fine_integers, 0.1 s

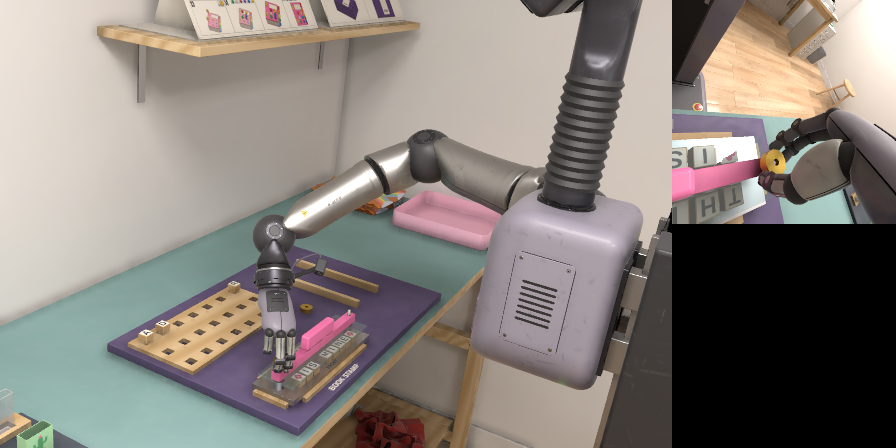R 428 -5 84, 0 -1 -100, -64 77 0, 19, tips 12 23 104, 20 55 105, 5 54 105, -8 36 47. Base. Camera -90 898 726, 41 -84 -36, -87 -48 11
42828,-545,8384,10682,-29527,79,1853,1200,2299,10418,2023,5460,10514,479,5365,10497,-820,3600,4655,0,0,0

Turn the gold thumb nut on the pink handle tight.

42722,-530,8414,12405,-28860,-13,2220,1243,2053,10413,2019,5757,10511,479,5617,10492,-817,3557,4688,-13,-10,1
